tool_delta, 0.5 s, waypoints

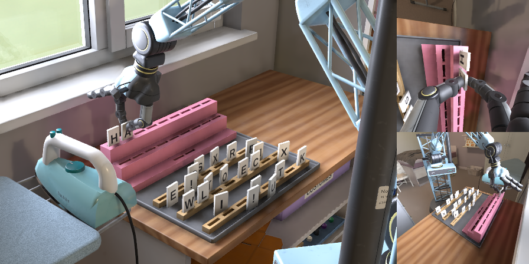R -174 668 1410, -28 93 23, -70 -36 61, 3, tips 0 -9 174, 30 127 155, 0 17 179, -30 127 155. Camera 823, 1 44 90, 100 -2 0

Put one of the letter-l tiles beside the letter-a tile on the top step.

R500500500500500500516t500488502i500501499m500503499r500501499
